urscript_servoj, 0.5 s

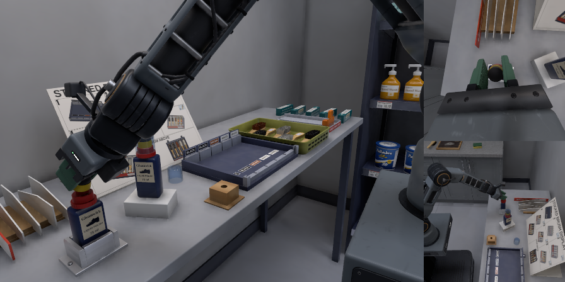R joints -36 35 103 -103 20 -60, 575 300 158, 75 14 -64, 19 -98 1, 29. Torso joints 522. Base. Camera 127 526 346, 57 -76 -30, -81 -59 -4
servoj([-0.6327, 0.6087, 1.7905, -1.7969, 0.3490, -1.0405])
rq_move(178)
set_torso([0.522])
set_base([0.000, 0.000, 0.0000])

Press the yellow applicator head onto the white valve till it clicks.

servoj([-0.6009, 0.6437, 1.6297, -0.7338, 0.3697, -2.1069])
rq_move(204)
